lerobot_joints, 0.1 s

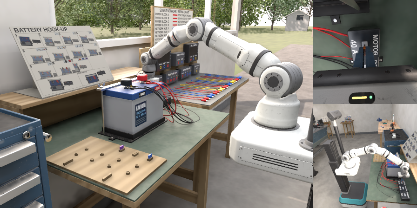R joints 16 61 60 0 59 -107, 738 -194 75, 0 0 -100, 100 2 0, 4. Torso joints 467. Base. Camera -48 1008 487, 50 -82 -30, -85 -52 1
{"j1.pos": 16.0, "j2.pos": 61.1, "j3.pos": 60.0, "j4.pos": 0.3, "j5.pos": 58.8, "j6.pos": -107.1, "grip.pos": 4, "t1.pos": 467.2, "forward.pos": 0.0, "left.pos": 0.0, "turn_left.pos": 0.0}

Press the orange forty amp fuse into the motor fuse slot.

{"j1.pos": 16.0, "j2.pos": 61.5, "j3.pos": 60.0, "j4.pos": 0.3, "j5.pos": 58.6, "j6.pos": -107.1, "grip.pos": 0, "t1.pos": 467.2, "forward.pos": 0.1, "left.pos": 0.0, "turn_left.pos": 0.0}
